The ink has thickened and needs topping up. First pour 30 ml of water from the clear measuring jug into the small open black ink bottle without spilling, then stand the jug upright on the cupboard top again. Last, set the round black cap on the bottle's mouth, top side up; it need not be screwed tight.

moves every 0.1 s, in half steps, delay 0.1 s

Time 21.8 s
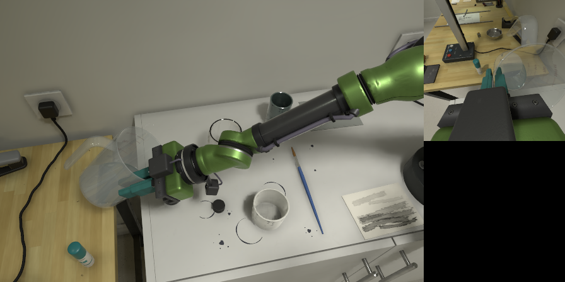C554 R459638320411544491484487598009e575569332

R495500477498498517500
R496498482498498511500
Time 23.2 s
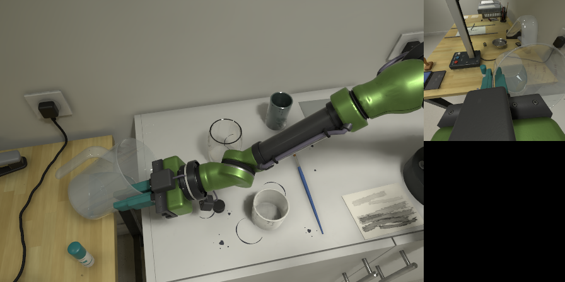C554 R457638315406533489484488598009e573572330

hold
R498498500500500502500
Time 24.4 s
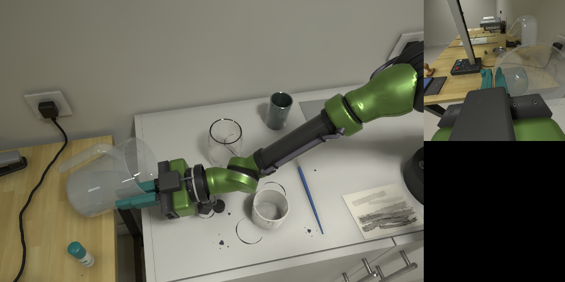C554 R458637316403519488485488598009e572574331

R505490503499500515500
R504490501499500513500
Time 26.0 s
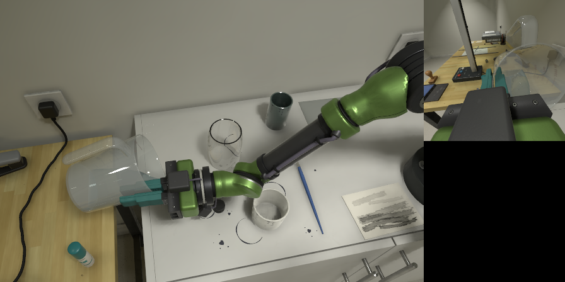C554 R460635316401506488487489599009e571576332

hold
hold
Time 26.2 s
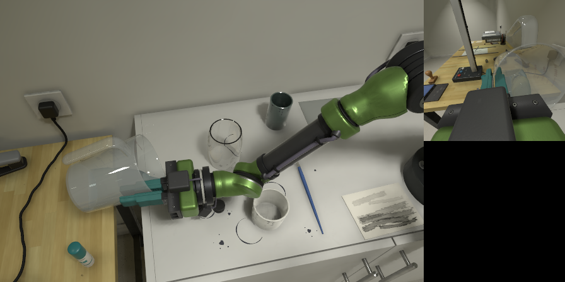C554 R460635316401506488487489599009e571576332

hold
hold
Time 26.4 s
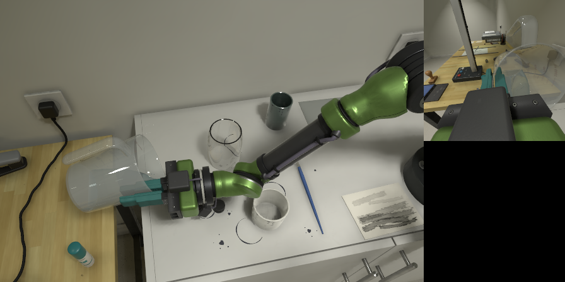C554 R460635316401506488487489599009e571576332

hold
hold
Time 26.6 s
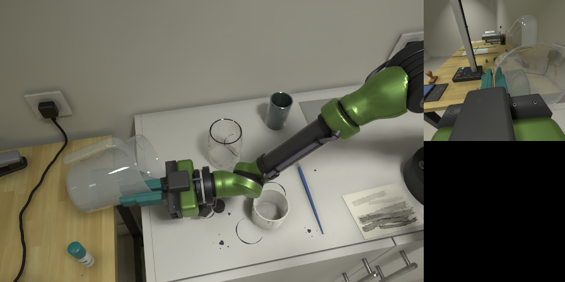C554 R460635316401506488487489599009e571576332

hold
hold
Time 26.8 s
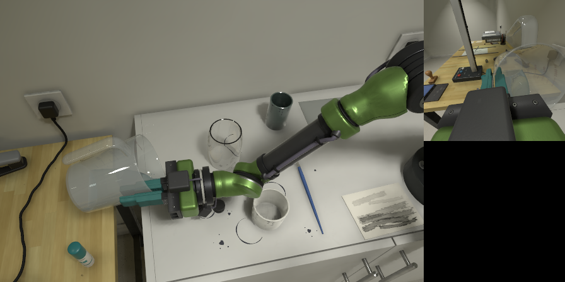C554 R460635316401506488487489599009e571576332

hold
hold
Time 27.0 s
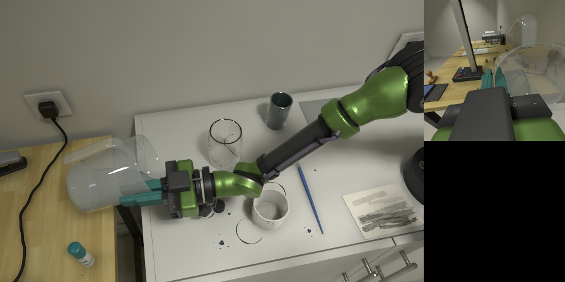C554 R460635316401506488487489599009e571576332

hold
hold
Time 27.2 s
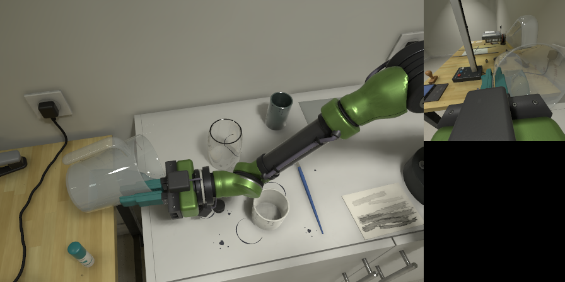C554 R460635316401506488487489599009e571576332

hold
hold
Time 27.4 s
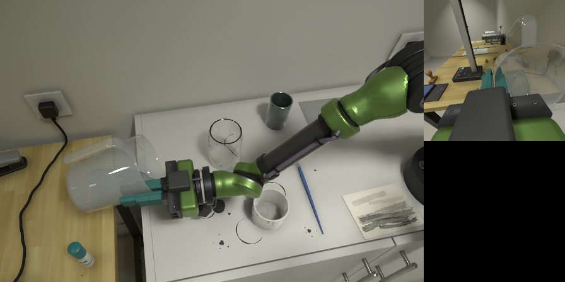C554 R460635316401506488487489599009e571576332

hold
hold
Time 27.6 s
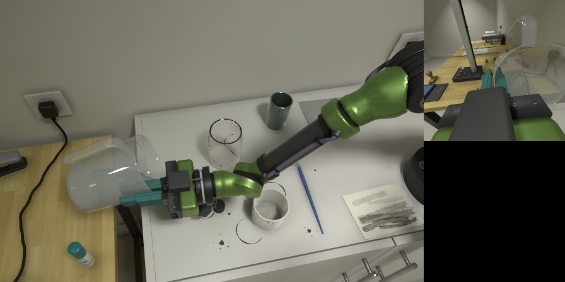C554 R460635316401506488487489599009e571576332

hold
R500498500500500502500
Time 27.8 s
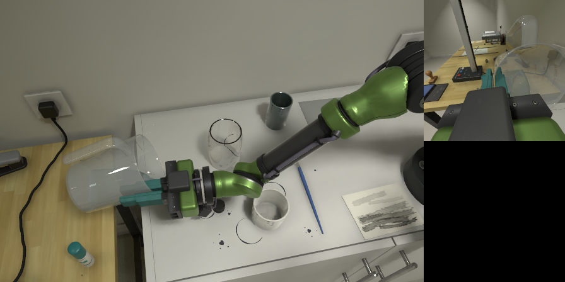C554 R460635316401506488487489599009e571576332

R500498500501500504500
R500498500
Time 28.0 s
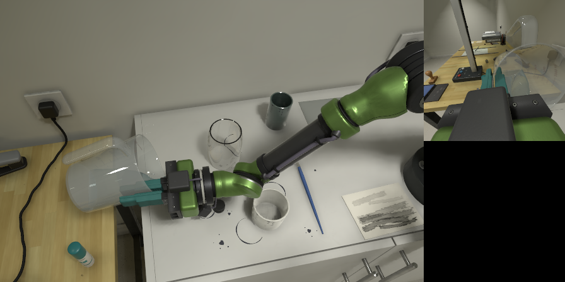C554 R460634316401505488487489599009e571576332

hold
R500498500500500502500
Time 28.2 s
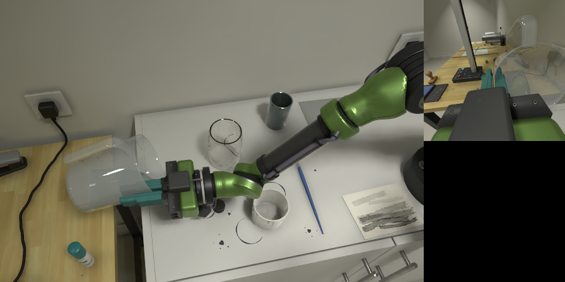C554 R460634316401505488487489599009e570576332

hold
hold
